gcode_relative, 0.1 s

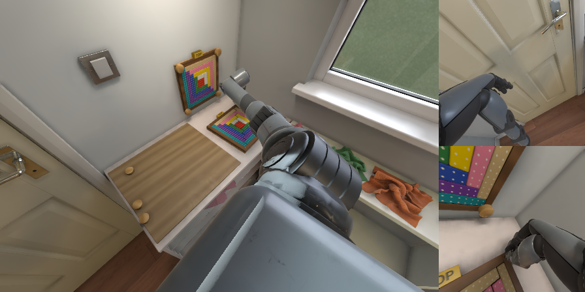R 549 -746 62, -1 -1 -100, 55 -83 0, 0, tips 17 41 123, 24 52 125, 6 51 124, -13 41 61. L 495 471 236, 0 0 -100, -100 0 0, 96, tips 17 13 122, 29 -106 123, 6 -107 125, -18 -107 121. Base. Head -50 51. Camera 99 -59 640, 40 -49 -78, -77 -64 0

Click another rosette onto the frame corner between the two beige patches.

T1 G91 G1 X2.4 Y16.3 Z2.2 A0.1 B0.2 C-0.2 S0.4
